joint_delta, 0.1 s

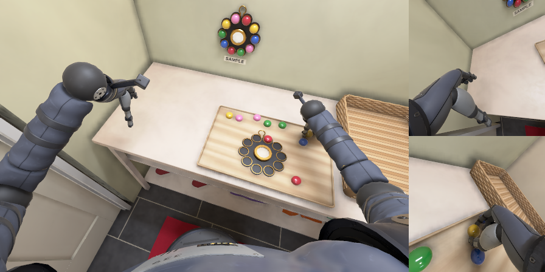R joints 18 40 -17 77 5 -86 88, 508 -524 822, 0 0 -100, 14 -99 0, 17, tips 15 25 125, 15 70 126, 7 43 74, -10 40 66, -22 39 60. L joints 43 34 -38 118 31 -98 46, 535 170 1047, 0 0 -100, -100 0 0, 96, tips 15 12 123, 21 -106 124, 4 -106 125, -13 -107 122, -28 -104 102. Torso joints 781. Camera 120 -9 1480, 55 -7 -83, -13 -99 0

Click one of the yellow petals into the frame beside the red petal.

R501501501503502496498485t500505498i500493499m500500499r500500499l500500500
